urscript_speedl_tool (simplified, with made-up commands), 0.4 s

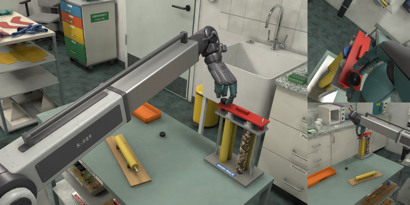R 270 539 1004, 1 100 0, 56 0 -83, 37, tips 15 22 122, 24 74 123, 6 73 123, -9 31 78, -18 32 70. Base. Camera 818, 1 49 87, 100 -2 0

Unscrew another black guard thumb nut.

speedl(in_tool([0.000, 0.000, 0.012, -0.01, 0.00, 0.03]), a=5)
rq_move(154)
set_thumb([0.000, 0.000, 0.000])
set_index([0.000, 0.000, 0.000])
set_middle([0.000, 0.000, 0.000])
set_ring([0.000, 0.000, 0.000])
set_little([0.000, 0.000, 0.000])
set_base([0.000, 0.000, 0.000])
